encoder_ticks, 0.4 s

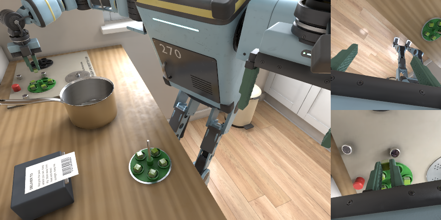R joints 111 87 -96 88 -90 83 -73, 402 -611 64, -1 -1 -100, -96 29 0, 16. L joints 23 122 19 121 127 -89 36, 343 369 303, 0 0 -100, 0 -100 0, 110. Torso joints 441. Base. Camera 626 392 506, -57 -52 -64, -67 74 -1
3307,3041,961,3047,1021,2991,1221,16,2312,3434,2266,3425,3491,1041,2457,110,441,0,0,2048

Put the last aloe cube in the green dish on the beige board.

3294,3056,971,3151,1012,2990,1311,15,2312,3434,2266,3425,3492,1041,2457,110,441,0,0,2048
